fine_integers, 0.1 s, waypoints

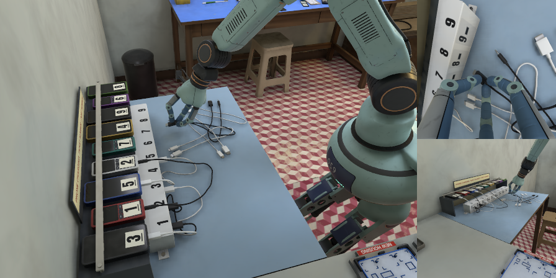R 513 -226 47, 45 -7 -89, -88 11 -46, 10, tips 0 -19 147, 9 4 147, -9 4 147. Base. Camera 615 573 672, -18 -73 -66, -97 25 0
51269,-22606,4683,-18407,20971,-5118,964,0,-1852,14656,900,425,14745,-905,425,14735,0,0,0

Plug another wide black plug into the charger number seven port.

51293,-22507,4882,-18412,20968,-5089,222,0,-1043,14658,683,409,14656,-664,422,14661,4,-18,2
